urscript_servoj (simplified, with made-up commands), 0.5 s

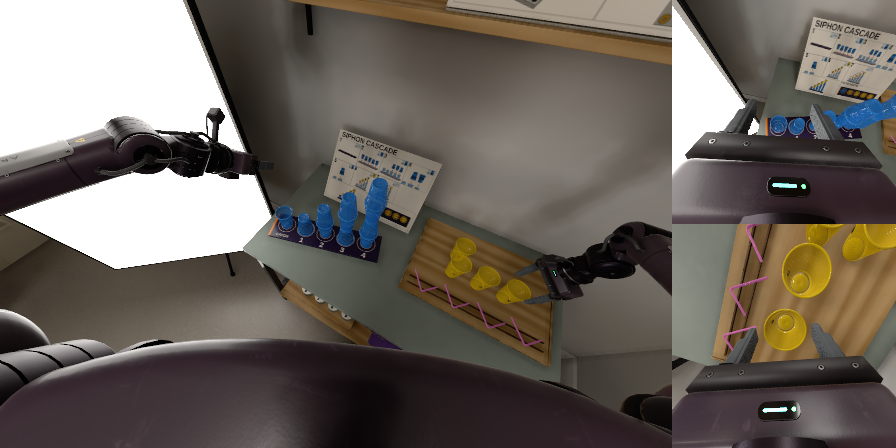R joints 46 65 -65 46 -72 12 157, 409 -556 882, 0 25 -97, 100 -2 0, 77. L joints 109 74 -117 113 -33 -15 -75, 598 272 1149, 72 -22 -66, -29 -96 0, 78. Torso joints 864. Base. Camera 127 5 1564, 56 5 -83, 9 -100 0
right: servoj([0.8028, 1.1429, -1.1349, 0.8033, -1.2623, 0.2146, 2.7427])
right: rq_move(75)
left: servoj([1.8967, 1.2946, -2.0388, 1.9797, -0.5767, -0.2641, -1.3094])
left: rq_move(75)
set_torso([0.864])
set_base([0.000, 0.000, 0.0000])

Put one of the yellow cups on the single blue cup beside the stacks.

right: servoj([0.8001, 1.0602, -1.1626, 0.6738, -1.2271, 0.2307, 2.6894])
left: servoj([1.8970, 1.2955, -2.0388, 1.9807, -0.5768, -0.2644, -1.3097])
set_base([0.000, 0.000, -0.0003])
